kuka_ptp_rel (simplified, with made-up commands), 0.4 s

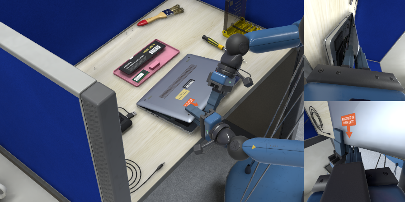R joints -28 -27 125 24 -63 53, 320 0 62, 33 58 -75, -37 -65 -67, 3. L joints -20 -26 95 -58 29 -36, 384 6 56, 71 -70 -7, 7 -4 100, 12. Torso joints 648. Base. Camera 311 1100 1229, 12 -69 -72, -99 -13 -5

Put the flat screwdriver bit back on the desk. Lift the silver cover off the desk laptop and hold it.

R: PTP_REL {A1 -2.18, A2 -0.71, A3 0.39, A4 -1.26, A5 1.15, A6 2.09}
R: GRIP(0.0)
L: PTP_REL {A1 0.22, A2 0.71, A3 -2.39, A4 6.72, A5 3.12, A6 -5.89}
L: GRIP(0.0)
